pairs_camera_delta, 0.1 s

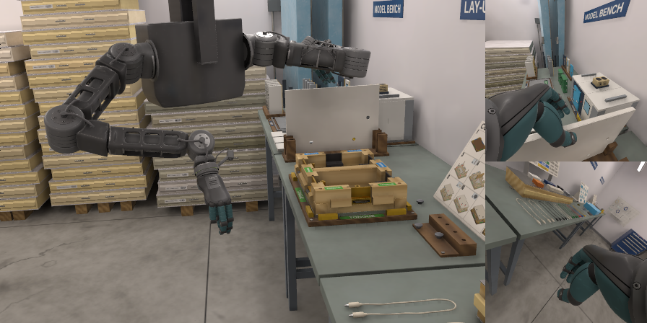R -52 170 1262, 6 95 30, 34 26 -90, 20, tips 15 29 124, 23 65 126, 6 64 125, -10 40 66. L 398 -366 2153, 60 76 25, 3 29 -96, 38, tips 15 -20 125, 21 -73 126, 4 -73 125, -13 -74 122. Base. Camera 657, -6 -95 -30

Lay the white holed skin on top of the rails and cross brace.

R: grip=-1 thumb thumb_x=+0 thumb_y=+0 thumb_z=-1 middle middle_x=+0 middle_y=+1 middle_z=-1 ring ring_x=+0 ring_y=+0 ring_z=+0 | L: position x=+0 y=+8 z=+6 rotation rx=+0.0 ry=-0.5 rz=-0.1 grip=+1 thumb thumb_x=+0 thumb_y=+0 thumb_z=+0 index index_x=+0 index_y=+0 index_z=+0 middle middle_x=+0 middle_y=+0 middle_z=+0 ring ring_x=+0 ring_y=-1 ring_z=+0 | base forward=+0 left=+0 turn_left=+0.0
